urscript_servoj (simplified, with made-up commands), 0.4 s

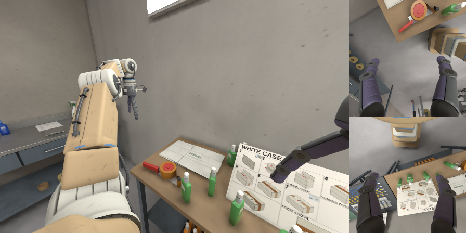R joints 151 -18 -131 50 59 103 -161, 281 39 467, 0 0 -100, 0 100 0, 126, tips 0 -74 146, 0 74 147. L joints -12 134 -59 34 48 104 -111, 201 712 431, 0 0 -100, 0 -100 0, 126, tips 0 75 146, 0 -74 147. Torso joints 557. Base. Head 57 18. Camera 66 78 611, 51 80 -31, 84 -54 0
right: servoj([2.6357, -0.3187, -2.2849, 0.8796, 1.0261, 1.8000, -2.8142])
right: rq_move(0)
right: set_thumb([0.000, -0.074, 0.146])
right: set_index([0.000, 0.074, 0.147])
left: servoj([-0.2037, 2.3410, -1.0244, 0.5948, 0.8395, 1.8201, -1.9407])
left: rq_move(0)
left: set_thumb([0.000, 0.075, 0.146])
left: set_index([0.000, -0.074, 0.147])
set_torso([0.557])
set_base([0.000, 0.000, 0.0000])
set_head([1.0011, 0.3150])

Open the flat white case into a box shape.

right: servoj([2.6400, -0.3158, -2.2850, 0.8855, 1.0289, 1.7976, -2.8118])
left: servoj([-0.1990, 2.3444, -1.0268, 0.5986, 0.8422, 1.8207, -1.9382])
set_base([0.038, 0.079, 0.0786])
